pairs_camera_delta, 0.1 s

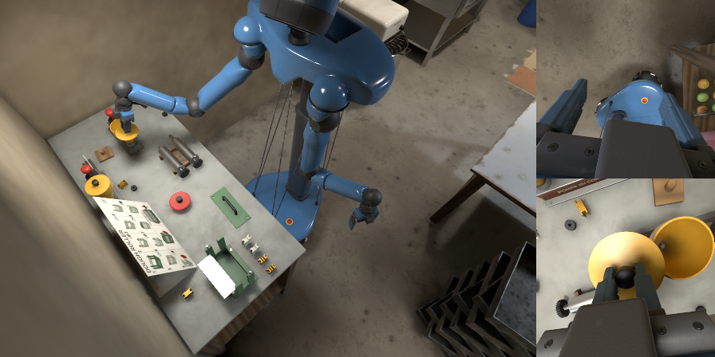R -658 -234 1443, -27 61 74, -58 -72 38, 25. L 427 202 1427, 5 56 83, -94 30 -14, 94. Base. Camera 1380, 1 -51 -86

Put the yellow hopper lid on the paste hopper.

R: position x=-34 y=-33 z=+18 rotation rx=+1.0 ry=+5.9 rz=+1.8 grip=-9 | L: position x=+0 y=+0 z=+0 | base forward=+0 left=+0 turn_left=+0.0
